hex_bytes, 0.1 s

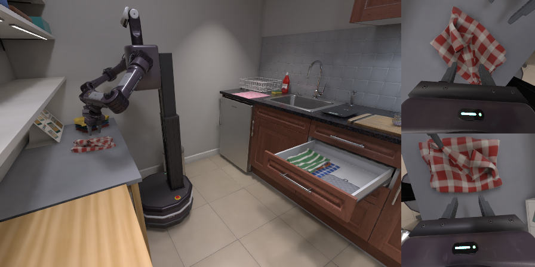R -780 476 1289, 5 92 -38, -92 -11 -37, 50. L -700 470 1160, -31 94 12, 53 7 84, 52. Base. Camera 1356, -1 39 92, 100 2 0

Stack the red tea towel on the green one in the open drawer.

7FF83B7EE7F081880583385E7D784385A80F7217C2800800800
